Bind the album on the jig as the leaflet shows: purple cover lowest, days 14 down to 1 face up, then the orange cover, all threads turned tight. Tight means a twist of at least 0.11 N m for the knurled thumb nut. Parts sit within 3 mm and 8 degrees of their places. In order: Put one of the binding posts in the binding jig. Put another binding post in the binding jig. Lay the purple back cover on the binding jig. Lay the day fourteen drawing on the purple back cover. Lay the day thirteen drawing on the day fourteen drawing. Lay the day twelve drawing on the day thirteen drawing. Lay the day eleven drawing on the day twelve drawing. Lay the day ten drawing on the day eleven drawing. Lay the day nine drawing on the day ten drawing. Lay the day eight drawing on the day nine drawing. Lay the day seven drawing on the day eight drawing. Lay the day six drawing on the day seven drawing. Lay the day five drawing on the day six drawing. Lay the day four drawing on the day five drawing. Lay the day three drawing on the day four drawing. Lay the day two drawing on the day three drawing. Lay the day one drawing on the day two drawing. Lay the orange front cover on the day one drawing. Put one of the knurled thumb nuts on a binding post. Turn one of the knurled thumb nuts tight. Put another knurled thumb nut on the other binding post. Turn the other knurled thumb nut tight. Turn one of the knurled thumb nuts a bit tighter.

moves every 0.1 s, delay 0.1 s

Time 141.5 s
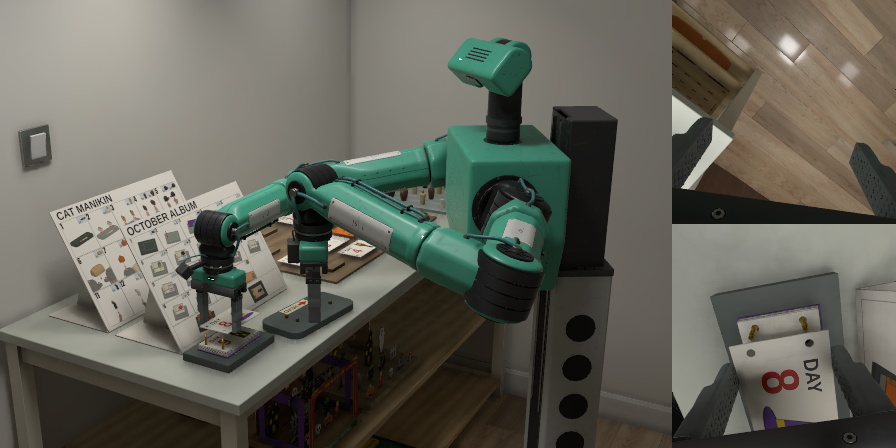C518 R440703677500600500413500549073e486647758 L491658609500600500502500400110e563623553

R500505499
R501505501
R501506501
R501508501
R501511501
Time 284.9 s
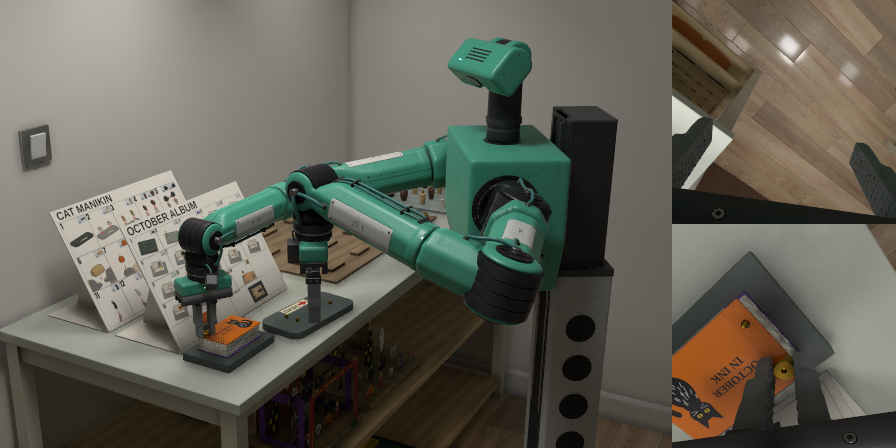C518 R432705676500600501409500458016e487646751 L491658609500600500502500400110e563624553

R502499501499554500500
R501499501500554500500
R501499501500554499500e503505494
R501499501499554500500
R501499501499554500500
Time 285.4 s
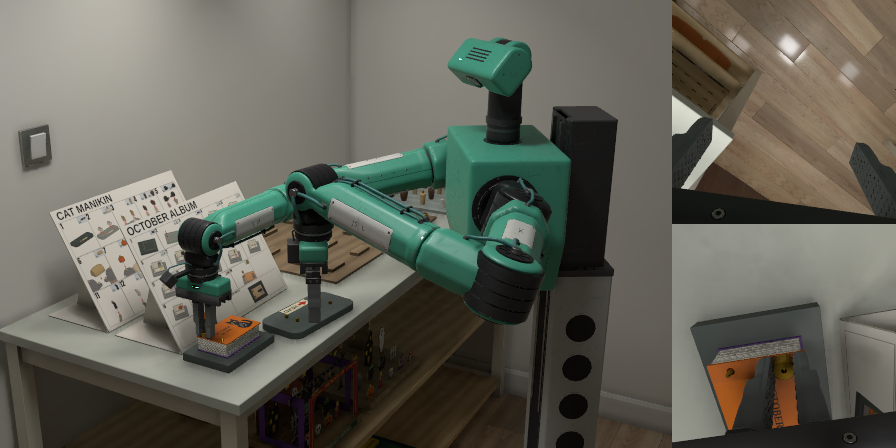C518 R432705676500600500418500557016e488648751 L491658609500600500502500400110e563624553

R501499501499554500500
R502499501500554500500
R502499501500553500500
R501499501499553500500e502508495
R501499501499554500500
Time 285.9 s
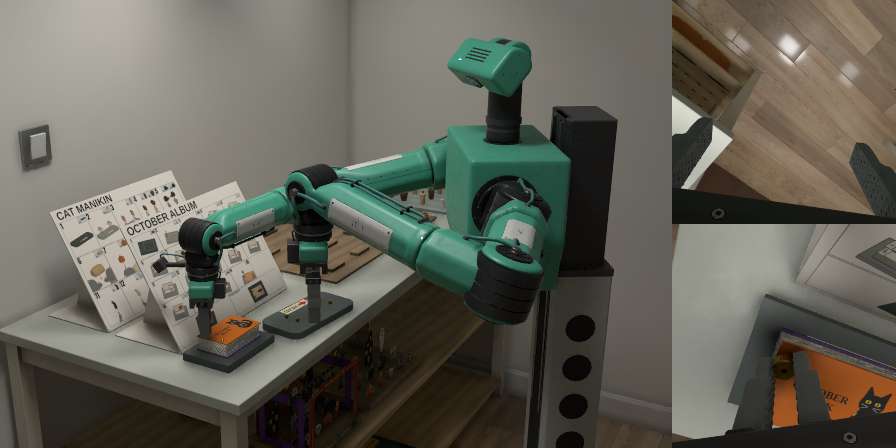C518 R432705676500600500517500599016e488650751 L491658609500600500502500400110e563624553

R501499501499554500500
R501499501499554500500
R502499501499554500500
R502499501500554500500
R501499501500554499500
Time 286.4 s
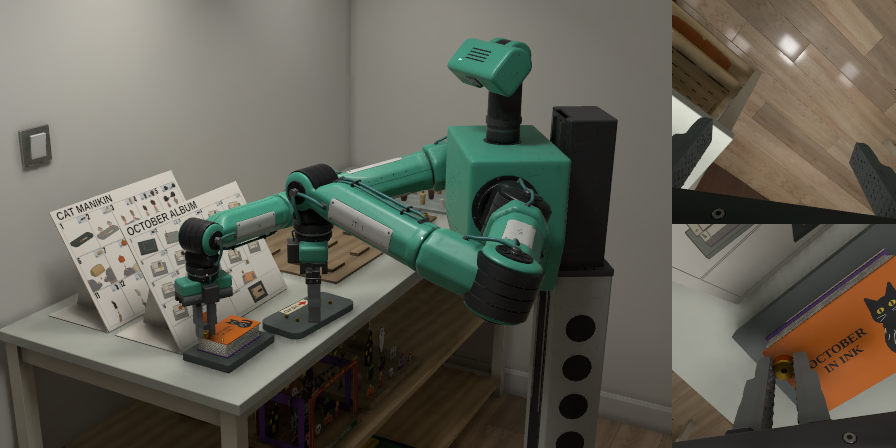C518 R432705676500600501594500535016e489653750 L491658609500600500502500400110e563624553

R501499501499554500500
R502499501499546500510
R501499501499509500509
R501499501500470500500
R501498501500453500500
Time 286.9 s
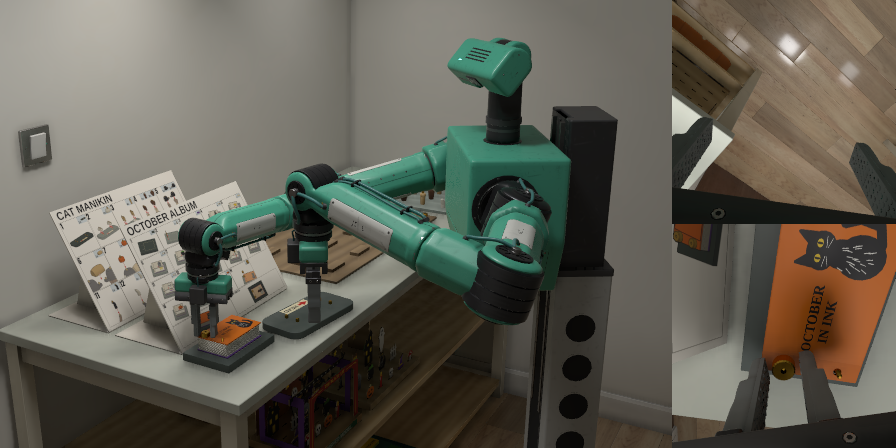C518 R432706676500600500600500490025e489654750 L491658609500600500502500400110e563624553

R501498501500450500500
R501499502500450501500
R501499502500451501500
R501499501500451500500
R501498501500450500500
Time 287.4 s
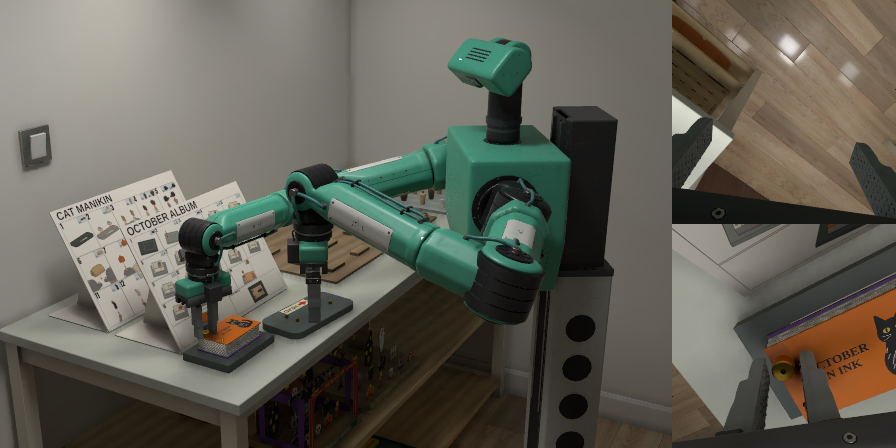C518 R432705676500600500558500581025e488650751 L491658609500600500502500400110e563624553

R502499501500450500500
R501499501500450501500e501500497
R501499501500450501500
R502499501500450500500
R501499501500450500500
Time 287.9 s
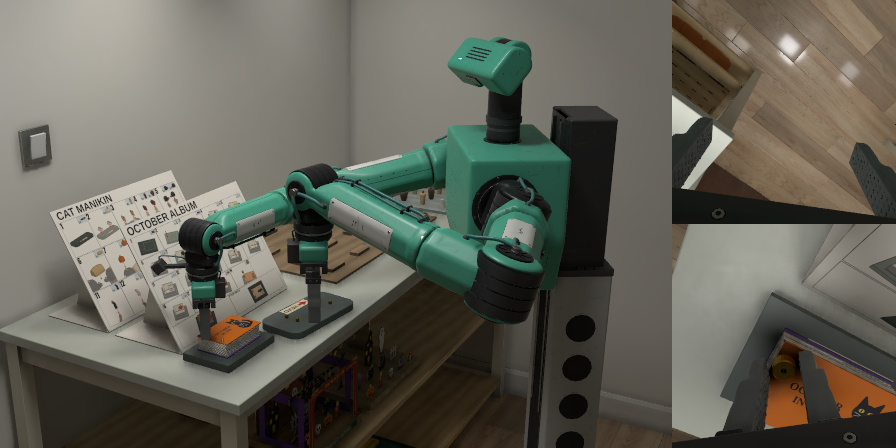C518 R432705676500600500466500594025e488649751 L491658609500600500502500400110e563623553

R501499501500450500500
R501498501500450501500
R501498501500450501500
R501499501500450500500
R502499501500450500500
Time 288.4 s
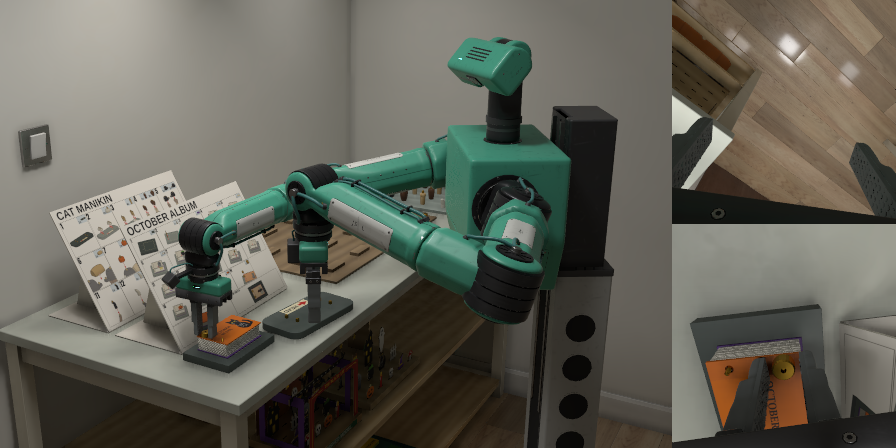C518 R432705676500600500403500526025e488647751 L491658609500600500502500400110e563623553

R502499501500450500500
R501498501500454500500
R501498501500471500500
hold
hold
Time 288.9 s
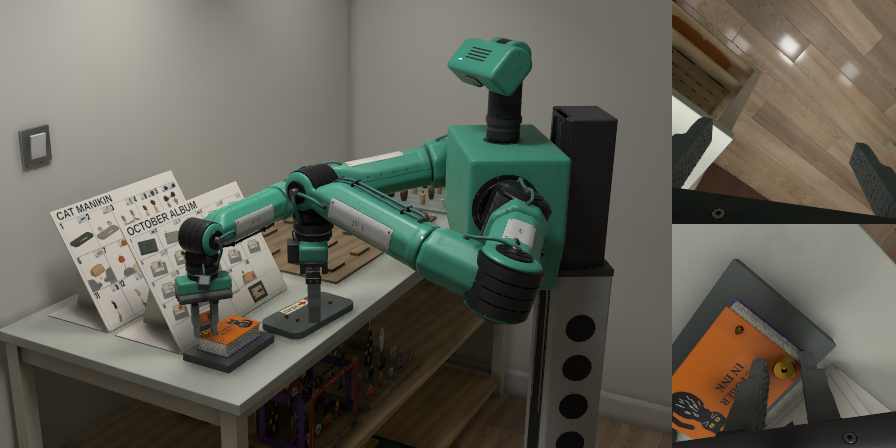C518 R432705676500600500407500463025e487646751 L491658609500600500502500400110e563623553

hold
R501499501500522500485
R501499501499543500500e501506496
R502499501499549500500
R502499501500550500500
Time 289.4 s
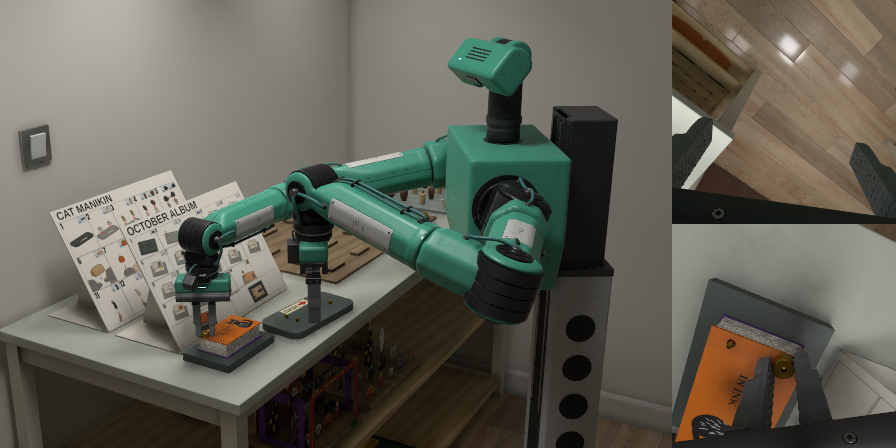C518 R432705676500600500400500504017e487647752 L491658609500600500502500400110e563623553

R501499501500550500500
R501499501500550500500
R501499501500550500500
R501499501499550500500
R501499501499550500500
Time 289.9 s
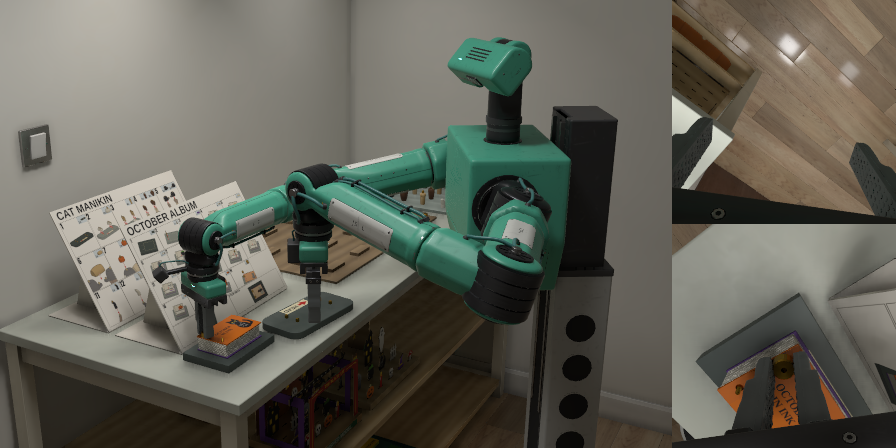C518 R432705676500600500446500584016e488648751 L491658609500600500502500400110e563623553

R501499501500548500500
R501499501500536500492
R502499501499524500500
R502499501499518500500
R502499501499517499500e502505496
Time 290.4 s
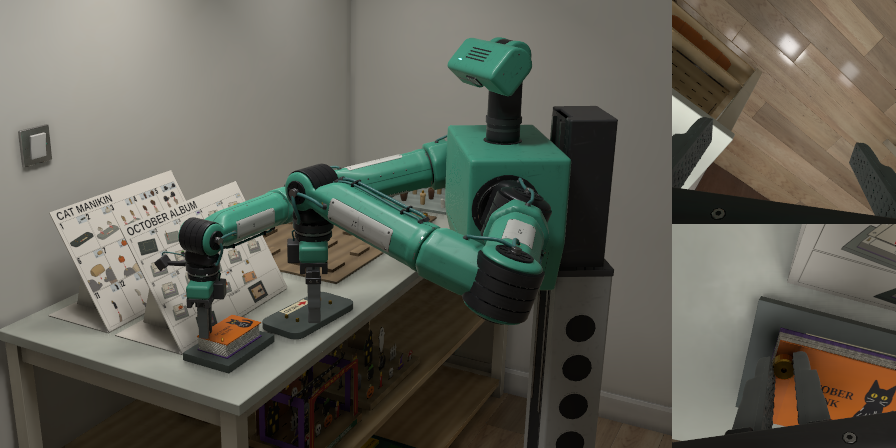C518 R432705676500600500514500599016e488649751 L491658609500600500502500400110e563623553

R501499501500517499500
R501499501500517500500
R501499501499517500500
R501499501499517500500
R501499501500517500500
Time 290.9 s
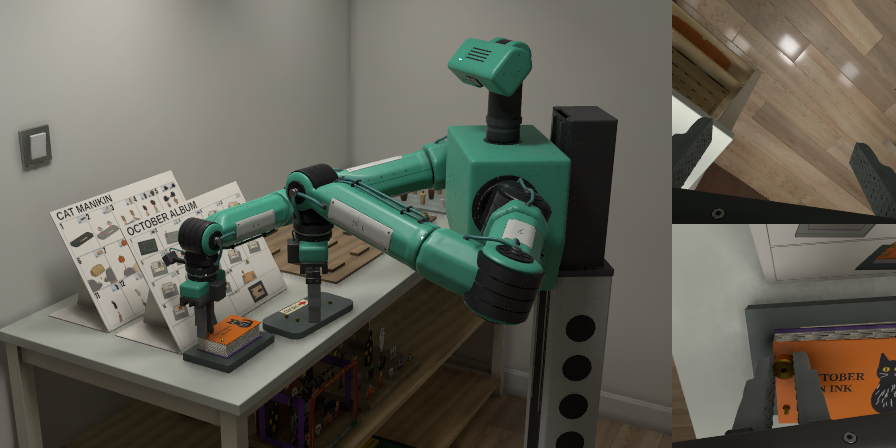C518 R432705676500600500542500591016e488651751 L491658609500600500502500400110e563624553

R502499501500517500500
R502499501499517500500
R501499501499517500500
R501499501500517500500
R501499501500498500500
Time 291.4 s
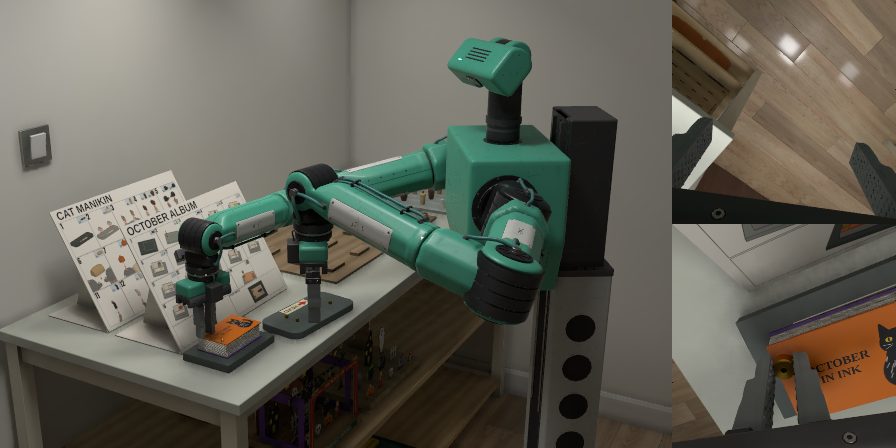C518 R432705676500600501571499571016e488651750 L491658609500600500502500400110e563624553

hold
hold
hold
hold
R501499501500499500511
hold
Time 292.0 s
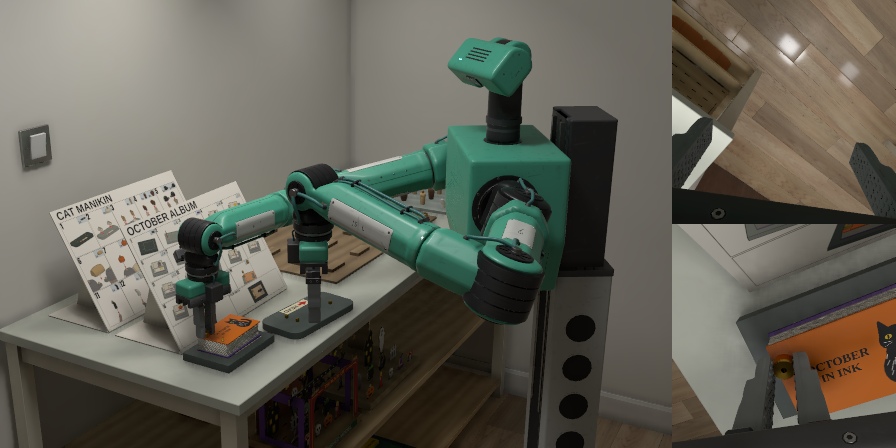C518 R432705676501600501565499576026e489651750 L491658609500600500502500400110e563624553

hold
hold
R502497502
R504491505
R506484510499500501506
R513486521499497500500
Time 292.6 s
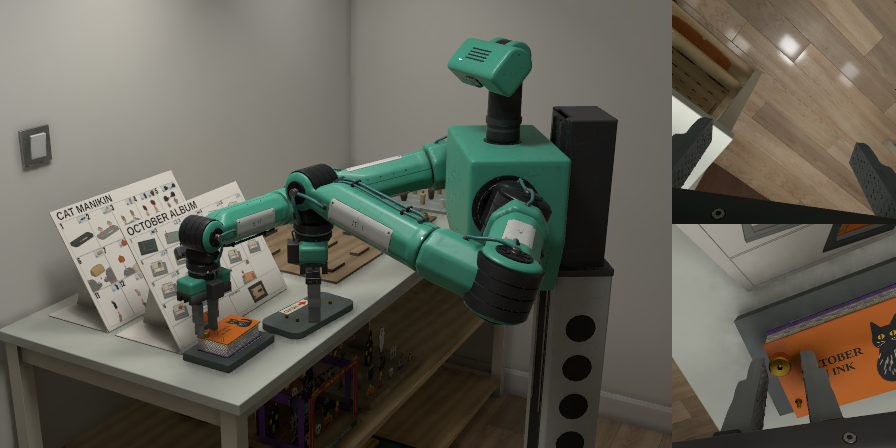C518 R433702678500600500564500577027e487650754 L491658609500600500502500400110e563624553

R520493532500492500500
R525499541500490500500
R528500546500490499500
R529501548500490499500
R529501548501490500500
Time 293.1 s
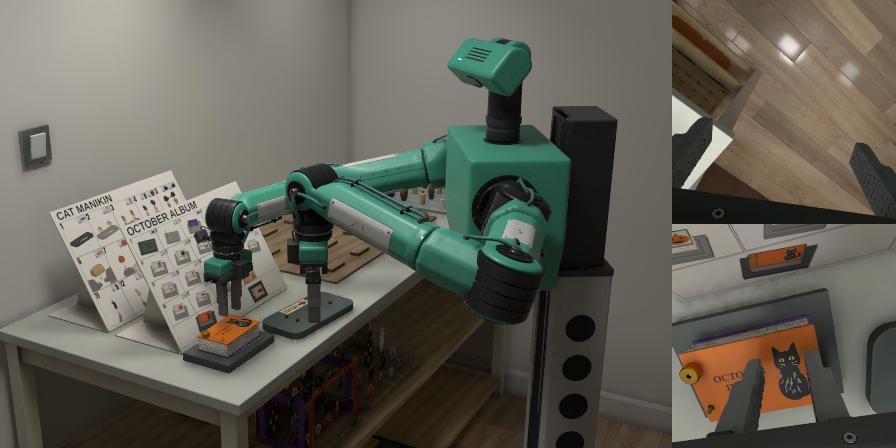C518 R446701699499600500550501586033e487655784 L491658609500600500502500400110e563624553

R529501548501490499500
R530501548500490499500
R529501549500490499500
R529501549500490499500
R530501548500490499500
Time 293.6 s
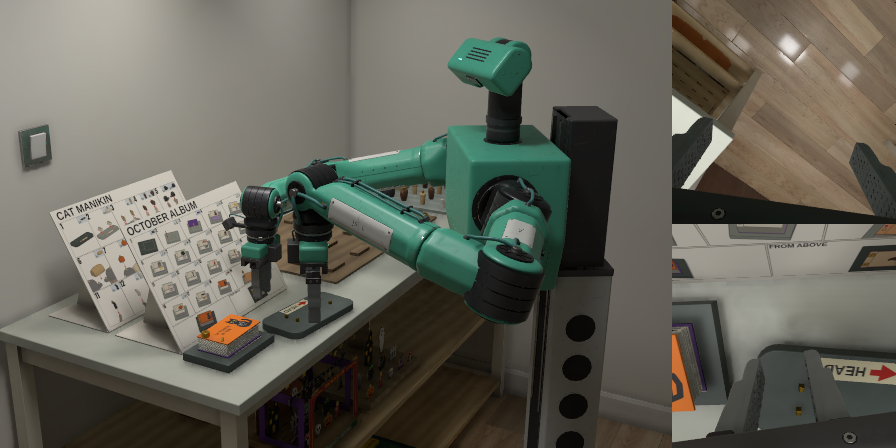C518 R460701723499600500535501594033e492657807 L491658609500600500502500400110e563624553

R530502548501489499500
R529501548501489499500
R529501548500490500500
R529502549500490500500
R529501549501490499500
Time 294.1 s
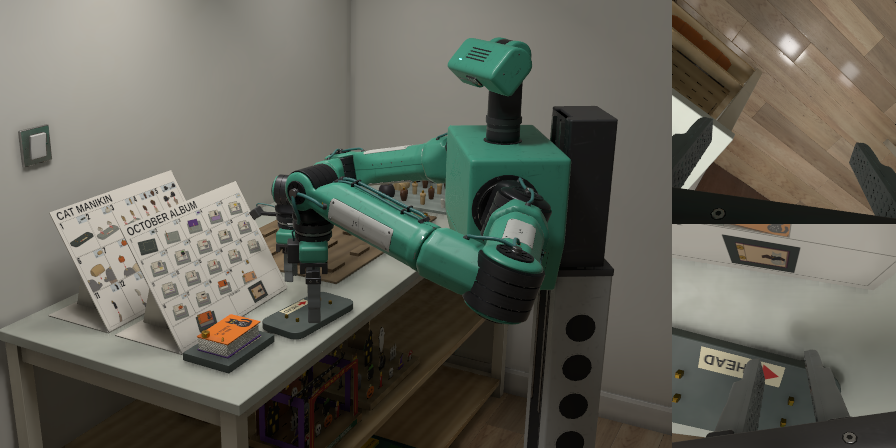C518 R477702752499600500514500599033e511656839 L491658609500600500502500400110e563624553

R529501548501490499500
R529501548500490499500
R528501547500490500500
R529501547500490500500
R529501548500490500500
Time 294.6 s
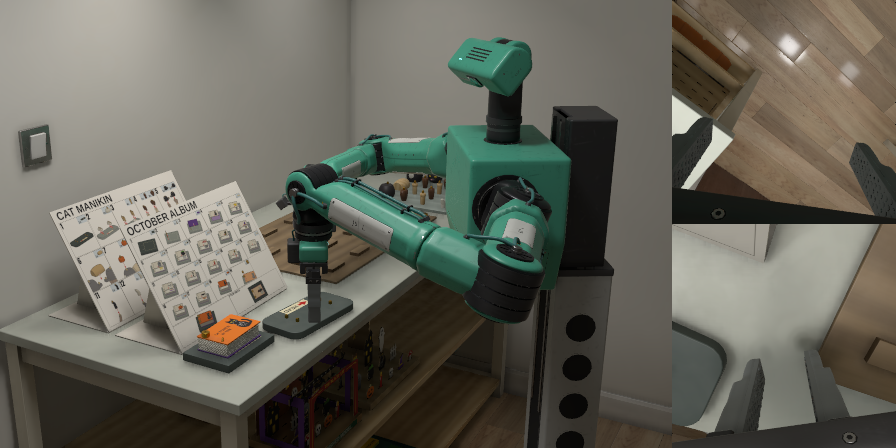C518 R493702778499600500495500600033e536650861 L491658609500600500502500400110e563624553

R528501548501490500500
R528501547501490499500
R529501547500490499500
R529500547500490500500
R529500548501490500500
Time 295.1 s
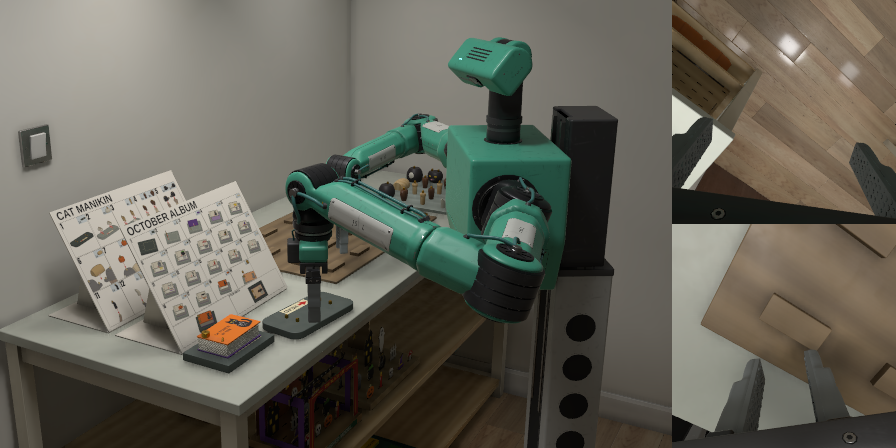C518 R507703802500600500477500597033e563640872 L491658609500600500502500400110e563624553

R528501547501490500500
R528501547500491500500
R528500547500491500500e555471494
R529500547500490500500e552475490
R529500547500490500500e547476487
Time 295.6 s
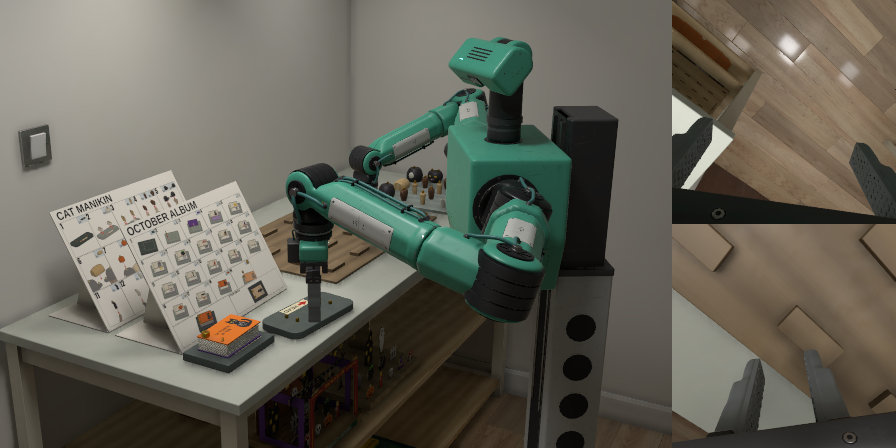C518 R524704831500600500458500591033e602620872 L491657609500600500502500400110e563624553

R528501547501490500500e542477486
R529501547501490500500e538481485
R529500547500490500500
R529500547500490500500
R528501547501490500500
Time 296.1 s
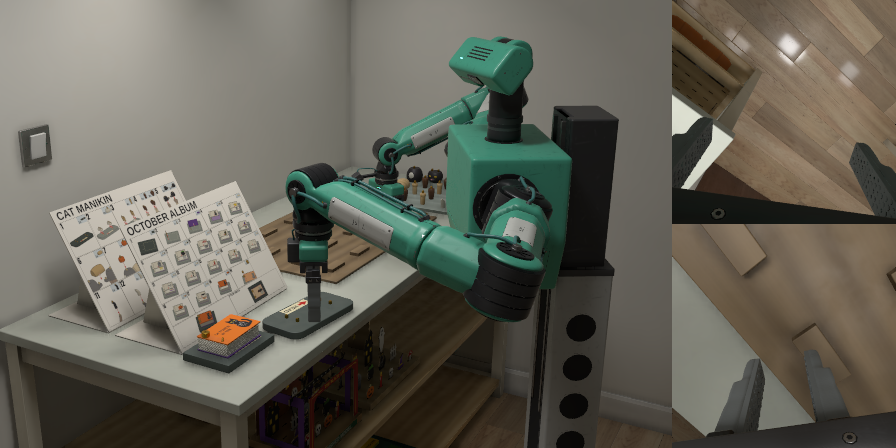C518 R538704855500600499443500582033e620610866 L491657609500600500502500400110e563623553

R528500547501489500500e521492487
R529500547501489500500e520496488
R529500546500490500500e515499491
R529501546500490500500e512500493
R528501547501490500500e510502495
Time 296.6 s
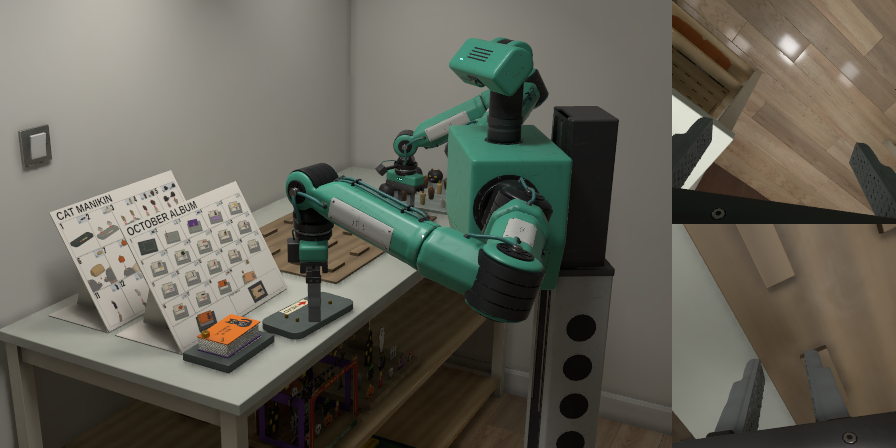C518 R555705883500600499426500568033e633606858 L491657609500600500502500400110e563624553

R528500547501490500500e508505497
R529500547501490500500e506506498
R528501545501491500500e503508500
R524500538501492500500e500508502
R518500529500493500500e500507502
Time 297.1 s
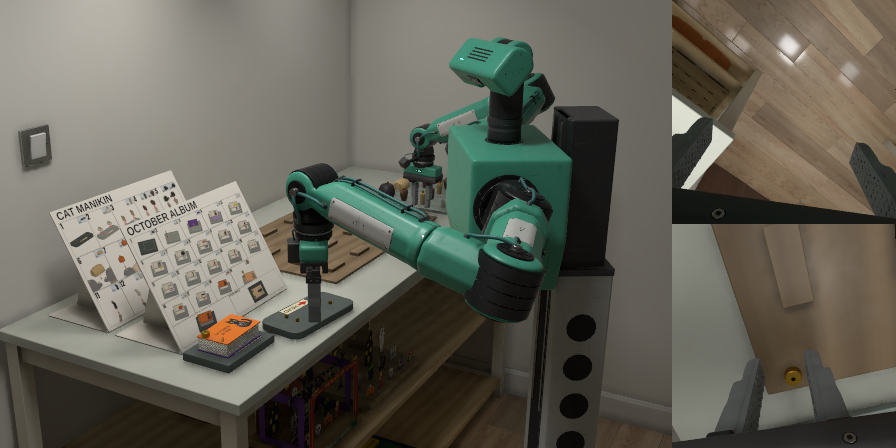C518 R569705908499600500416500554033e636610857 L491657609500600500502500400110e563624553

R512499518500496499500
R507499510501498499500
R504499504501499500500
hold
hold
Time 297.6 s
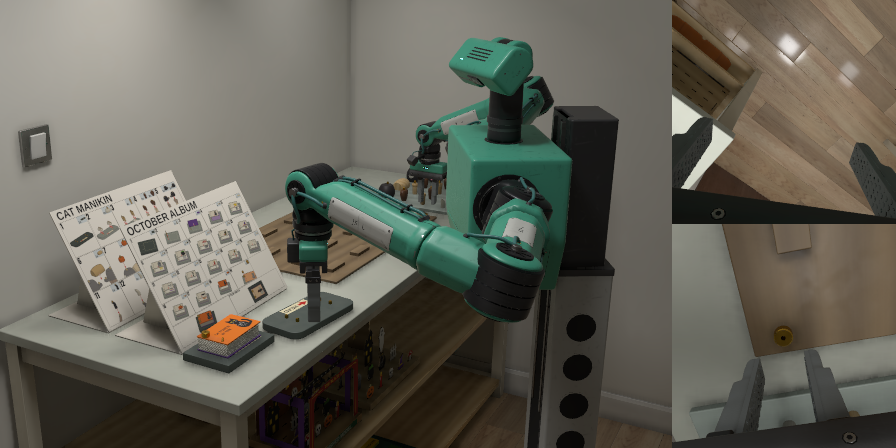C518 R573705914500600500413500550033e636611858 L491657609500600500502500400110e563624553

hold
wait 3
R500500498
hold
R501499499
hold
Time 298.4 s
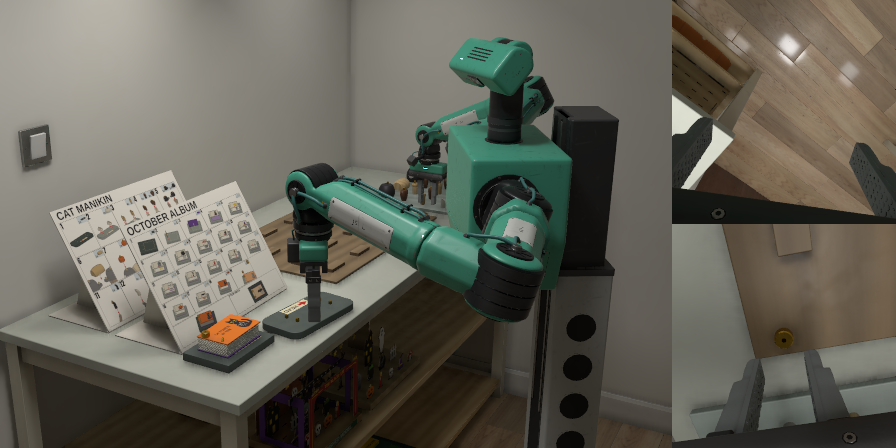C518 R573705913500600500413500550033e636611858 L491657609500600500502500400110e563624553

hold
R499508497
R497517496
R497518496
R499516498
R501511499
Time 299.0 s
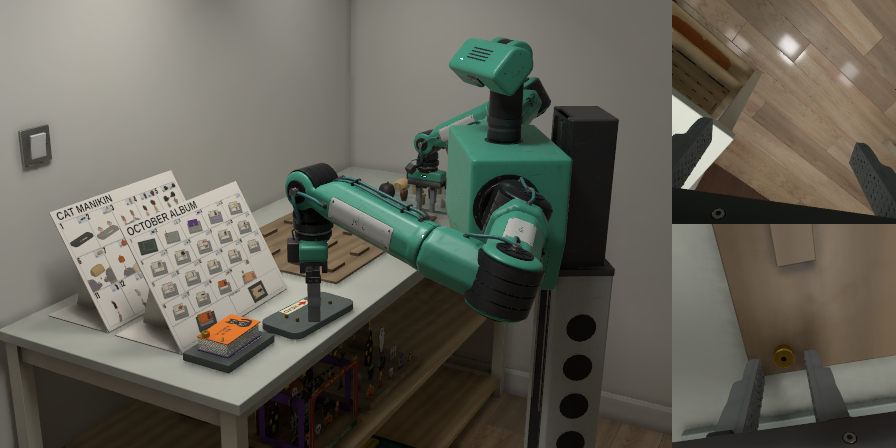C518 R571712912500600500413500550033e634613859 L491657609500600500502500400110e563624553

R501507499
R501504499
hold
hold
R501499500500500500480
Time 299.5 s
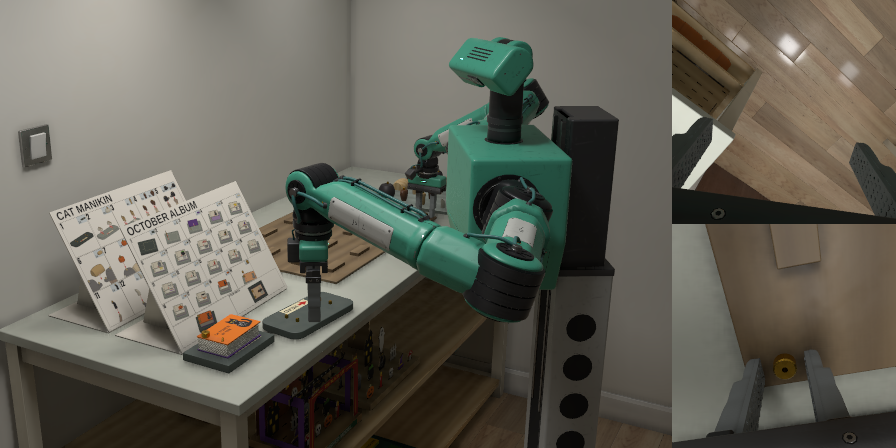C518 R571716912500600500413500550033e633614860 L491657609500600500502500400110e563624553

hold
R500499499
hold
R501497499
R501489500500500500494e505500497
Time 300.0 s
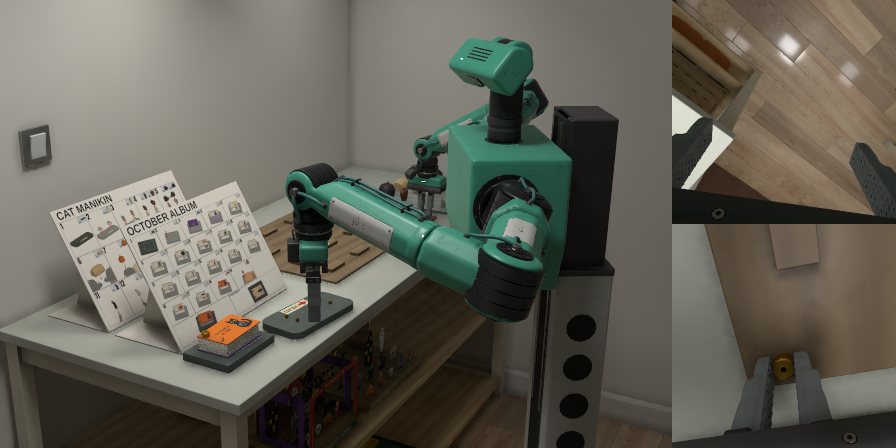C518 R571715912500600500413500550017e633614860 L491657609500600500502500400110e563624553

R501479499
R498470493
R494466484
R487475473
R481487464e504492495
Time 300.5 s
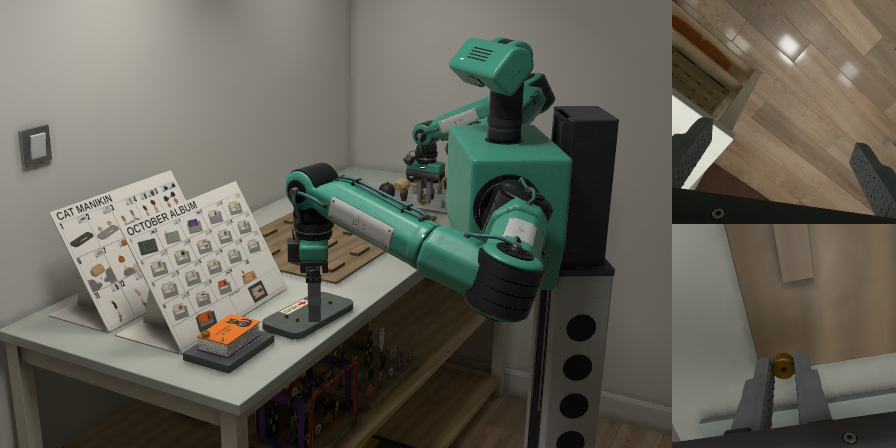C518 R568701905500600500413500550017e637608856 L491657609500600500502500400110e563624553

R477495457e501495498
R476499454e498495500
R476500452e495496502
R475499452e492497504
R475499453e488499507
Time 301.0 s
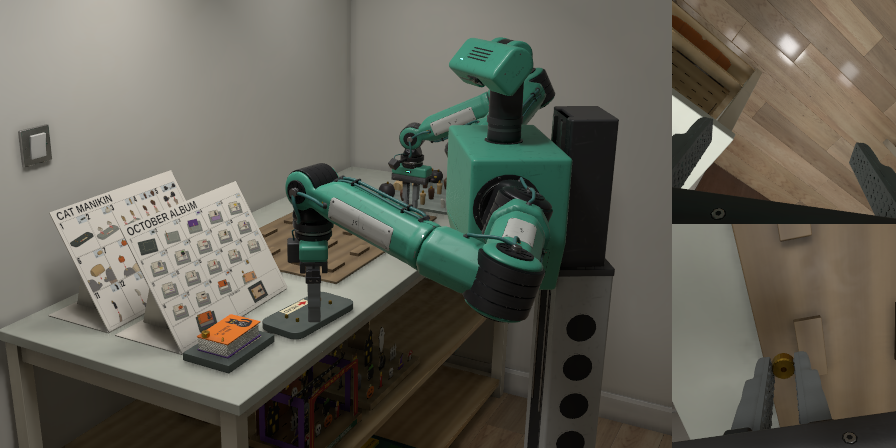C518 R556701883500600501413500550017e636605856 L491657609500600500502500400110e563624553

R475499453e486502509
R476499453e484504510
R476500453e481506512
R476500453e477508514
R475499452e472511516
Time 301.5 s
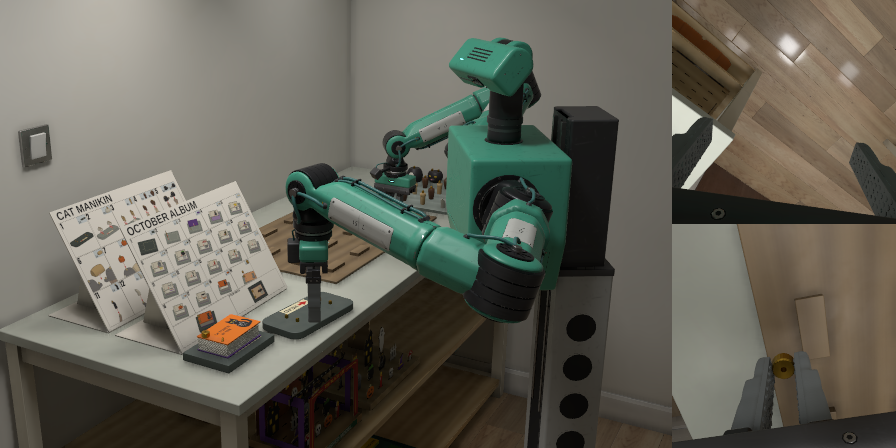C518 R540701854500600501413500550017e625607863 L491657609500600500502500400110e563624553

R475499453e468515517
R476499453499499500500e465519518
R476500453e461522518
R475500453
R476499453
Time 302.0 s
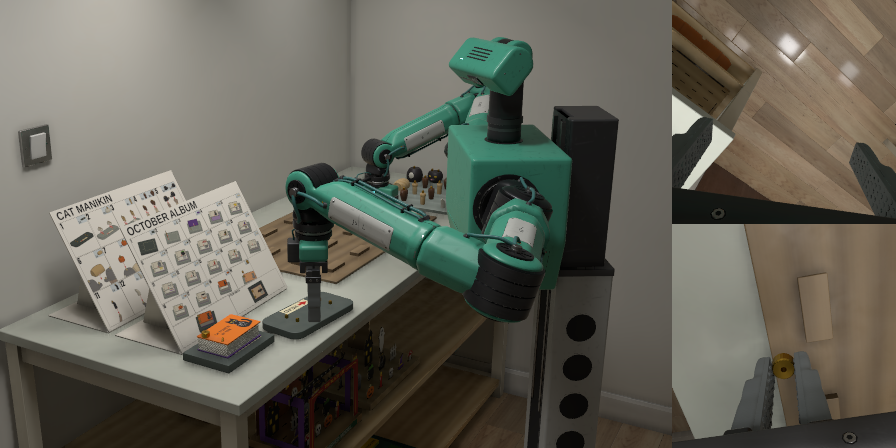C518 R526701828500600500413500549017e603618872 L491658609500600500502500400110e563624553

R476499453
R476499453
R476499453
R476499453
R475500453
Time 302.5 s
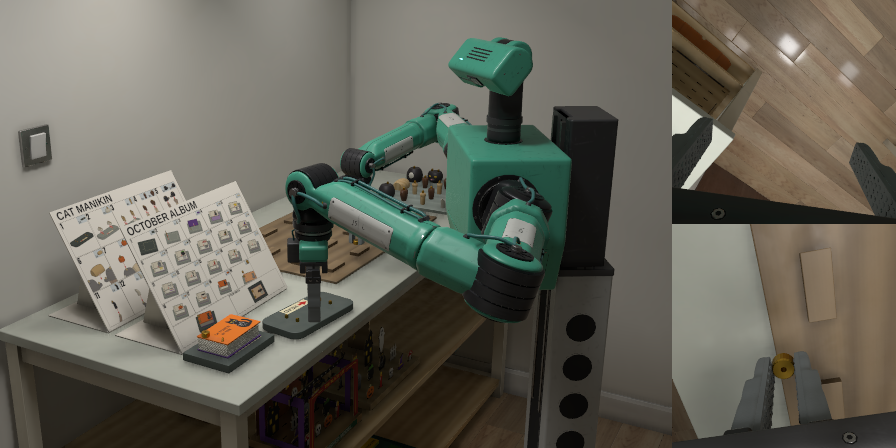C518 R512700801500600500413500549017e570637874 L491657609500600500502500400110e563624553

R475499453e433529482
R476499453e435526476
R476499453e439525472
R476499453e442522468
R476499453
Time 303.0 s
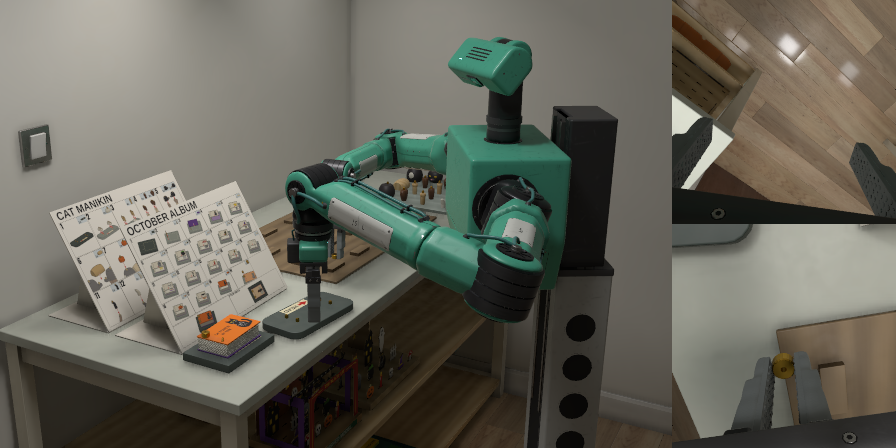C518 R500701778500600500413500549017e541649864 L491657609500600500502500400110e563623553

R476499453
R476499453
R476499454
R476499454
R476499454
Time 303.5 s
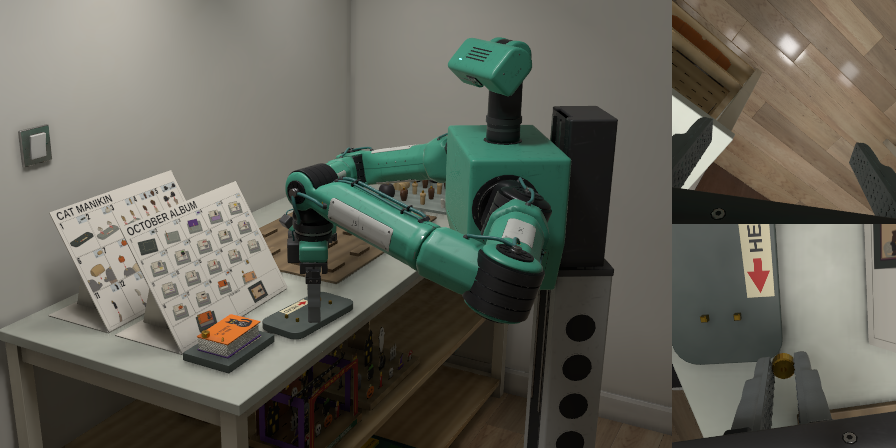C518 R484701749500600501413500549017e510659837 L491658609500600500502500400110e563624553

R476499453
R476498454
R475499454
R475499455
R476499455
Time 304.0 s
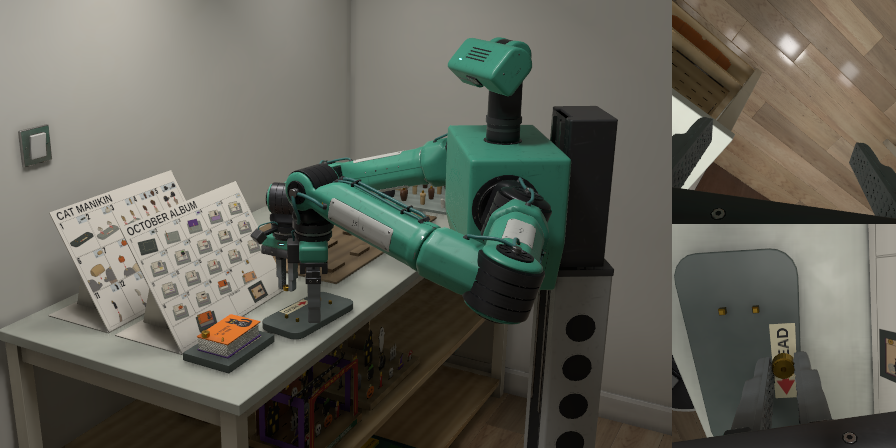C518 R470701722500600501413500549017e494660811 L491658609500600500502500400110e563624553

R476499454
R475499454
R475498455
R475499455
R475499455
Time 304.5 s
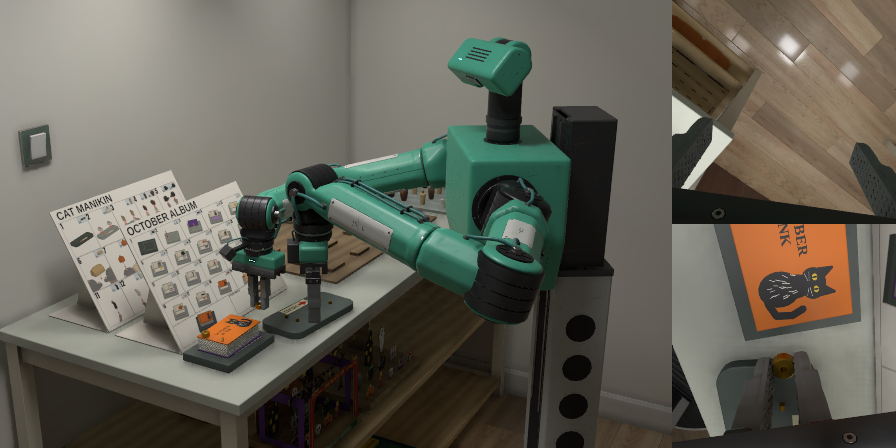C518 R458701699500600501413500549017e488658789 L491658609500600500502500400110e563624553

R476498455
R477499457
R480499465499499501500
R485499474
R490499485
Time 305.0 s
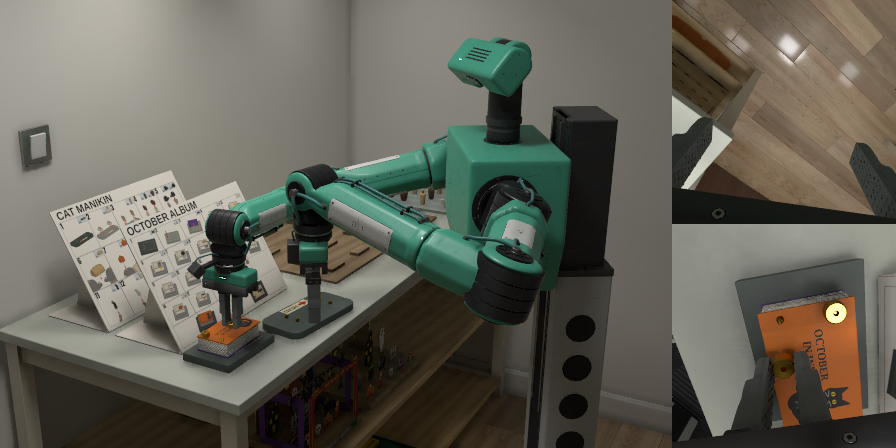C518 R446701675500600501413500549017e487652761 L491658609500600500502500400110e563624553

R495499493
R498499498
hold
hold
hold
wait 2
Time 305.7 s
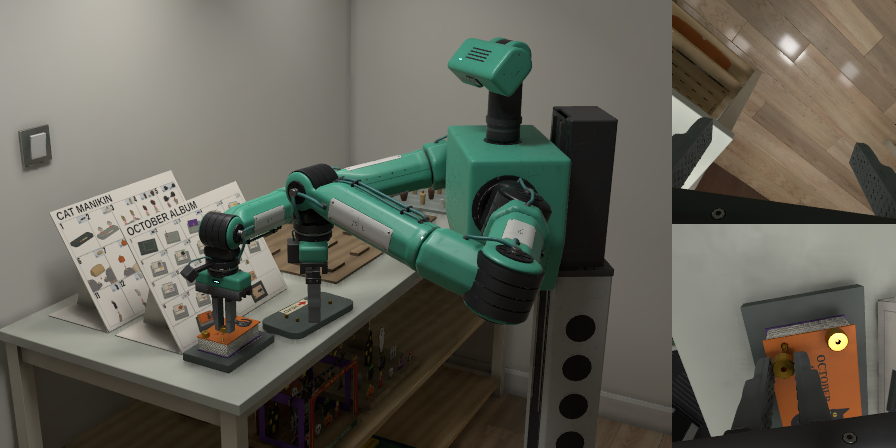C518 R443701672500600500413500548017e487651754 L491658609500600500502500400110e563624553

R501498503
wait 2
R501499501
hold
R501500500
R500502498
R499504496
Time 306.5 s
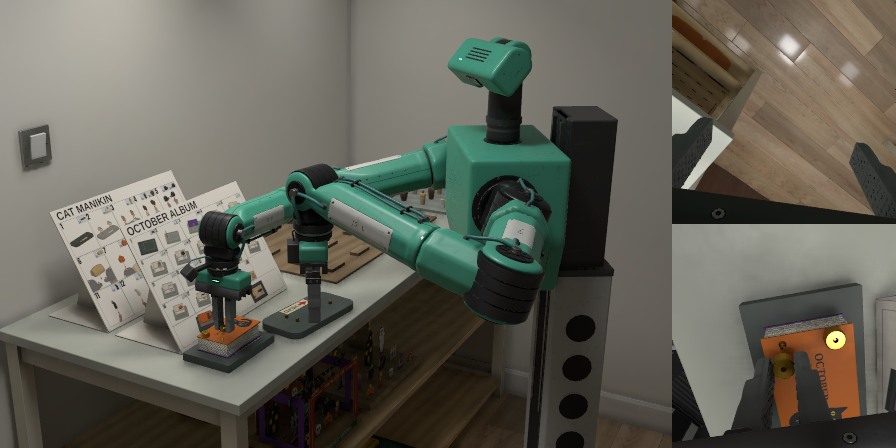C518 R443701672500600500413500548017e488651754 L491658609500600500502500400110e563624553

R499505497
R500504500
R501503501
R501503502
R501503501
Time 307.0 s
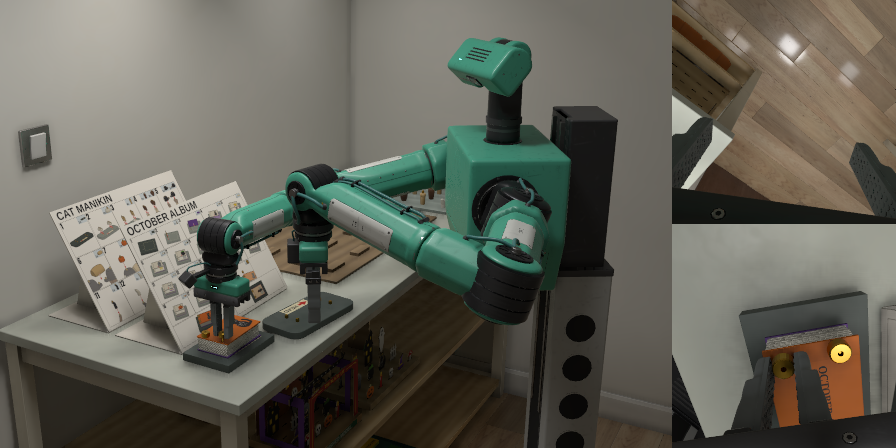C518 R442704671500600500412500548017e488652753 L491658609500600500502500400110e563624553

R501503501
hold
hold
R502499501500523499500
R502499501499546499500
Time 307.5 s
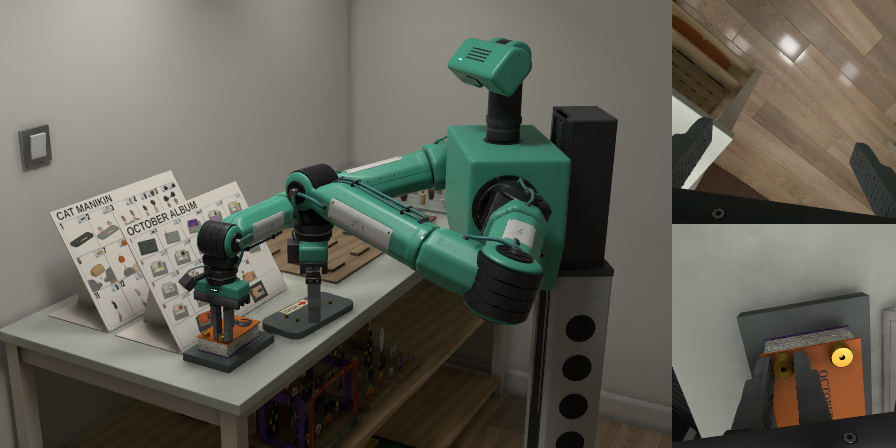C518 R442705671499600500415499553017e488652752 L491658609500600500502500400110e563624553

R502499501499552500500
R501499501500552500500
R501499501500553499500e503507492
R501499501500553499500
R501499501500552500500
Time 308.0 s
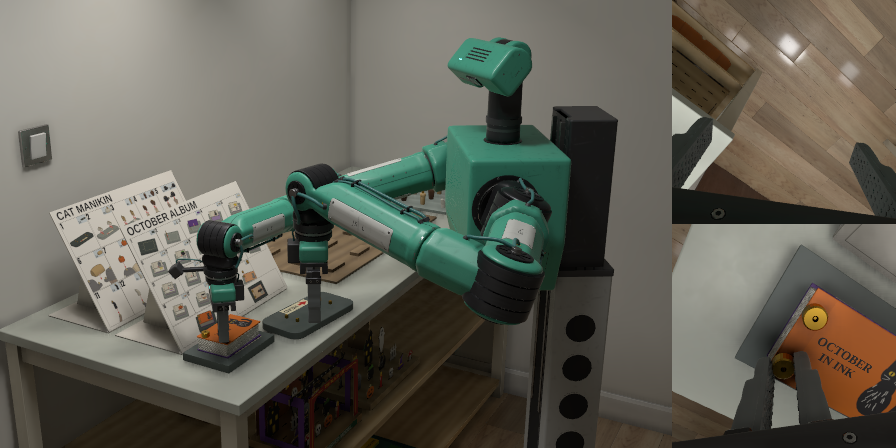C518 R442705671500600500499500600017e489656751 L491658609500600500502500400110e563624553

R501499501500553500500
R501499501500553500500
R501499501500553499500e504508492
R501500501500553499500
R501500501500552500500
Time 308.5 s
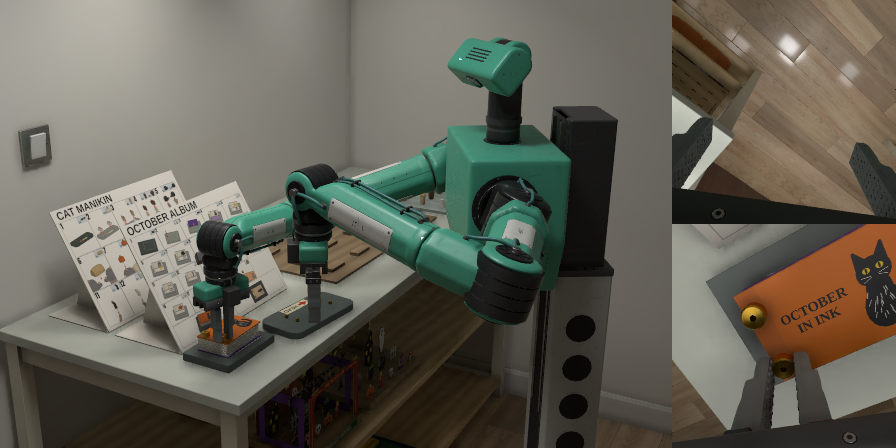C518 R442705670500600500585500553017e491660750 L491658609500600500502500400110e563624553

R501500502500552500500
R501500502500545499510
R501500502501508499508
R501499501501467500500
R501498501500449501500
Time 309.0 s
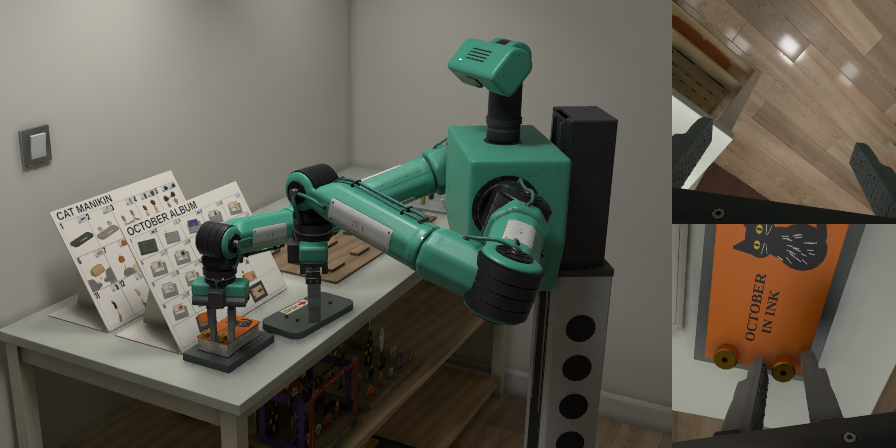C518 R442705671500600500600500503025e491660749 L491658609500600500502500400110e563624553

R502498501500446501500e499496500
R502498501500446500500
R501499501500446500500
R500499502500446500500
R501499502500446500500
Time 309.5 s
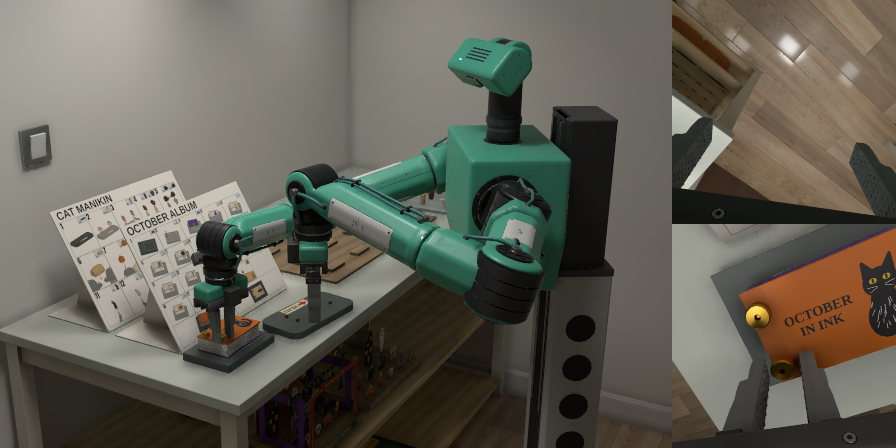C518 R442705671500600500557500582025e490658750 L491658609500600500502500400110e563623553

R501499501500447501500
R501498501500446501500
R501498501500446500500
R501499501500446500500
R501499501500446500500
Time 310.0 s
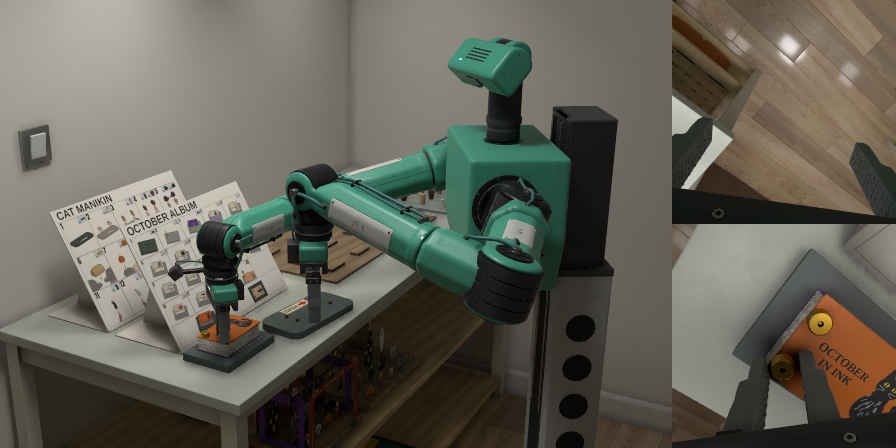C518 R442705671500600500450500586025e489653752 L491658609500600500502500400110e563624553

R501499501500446500500
R502498501500447500500e500498498
R501498501500447500500
R501499500500446500500
R501499500499446500500
